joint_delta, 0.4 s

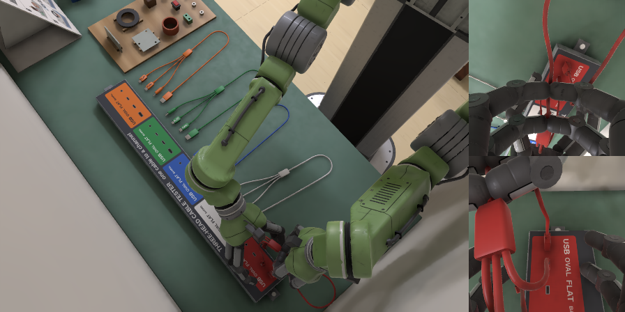R joints -4 10 52 24 74 -88 34, 620 23 68, 17 73 -66, 98 -22 1, 74, tips 18 -45 147, 18 45 147, -18 43 146, -18 -43 146. L joints -11 16 51 44 139 136 -29, 593 57 135, 3 -17 -98, 99 14 0, 0, tips 18 8 131, 18 -4 131, -18 -5 131, -18 7 132. Torso joints 721. Base. Camera 782 -5 980, -32 -17 -93, -61 79 6

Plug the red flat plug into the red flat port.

R551421567539554468510499t500500500i500499500m500501500r500499500 L492513477520497493609500t500484489i500521484m500522483r500478483 B500500500
